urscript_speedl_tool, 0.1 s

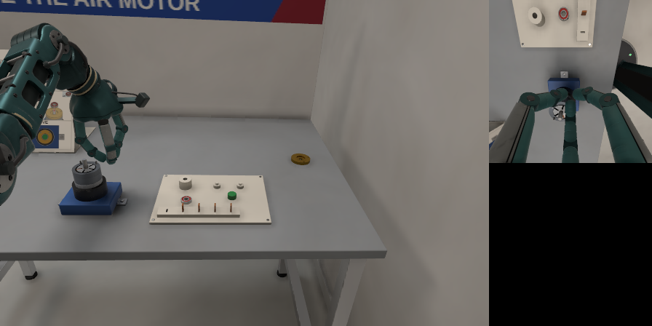R -272 343 619, 6 100 3, -45 5 -89, 11, tips 0 -14 152, 11 7 151, -12 7 151. Base. Camera 485, 2 49 87, 100 -4 0

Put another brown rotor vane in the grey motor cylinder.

speedl(in_tool([0.188, -0.079, 0.080, -0.12, -0.05, 0.68]), a=5)
rq_move(236)
set_thumb([0.000, 0.000, 0.000])
set_index([0.000, 0.000, 0.000])
set_middle([0.000, 0.000, 0.000])
set_base([0.000, 0.000, 0.00])
